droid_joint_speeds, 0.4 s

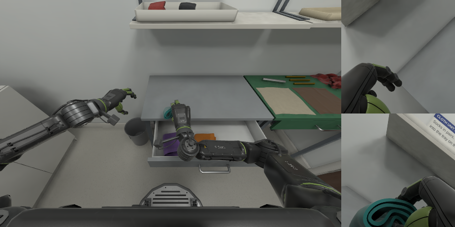R joints 45 28 -84 125 -40 -85 81, 471 -18 865, 79 9 -61, 61 7 79, 8, tips 16 37 122, 23 60 125, 6 60 124, -10 43 56, -22 42 51. L joints 41 68 -48 131 30 -45 50, 485 199 888, 44 -17 -88, -82 33 -47, 70, tips 15 -5 124, 24 -89 125, 6 -90 125, -10 -41 66, -21 -39 60. Torso joints 315. Base. Head 0 50. Camera 98 1 1279, 64 0 -76, 0 -100 0

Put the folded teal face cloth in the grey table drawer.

[-0.01, 0.30, 0.02, 0.23, 0.05, 0.05, 0.05, 1.00, 0.000, 0.000, 0.000, 0.000, 0.000, 0.000, 0.000, 0.000, 0.000, 0.000, 0.000, 0.000, 0.000, 0.000, 0.000, -0.01, 0.00, 0.00, 0.00, -0.01, 0.00, 0.00, 0.27, 0.000, 0.000, 0.000, 0.000, 0.000, 0.000, 0.000, 0.000, 0.000, 0.000, 0.000, 0.000, 0.000, 0.000, 0.000, 0.002, 0.000, 0.000, 0.000, 0.00, 0.00]
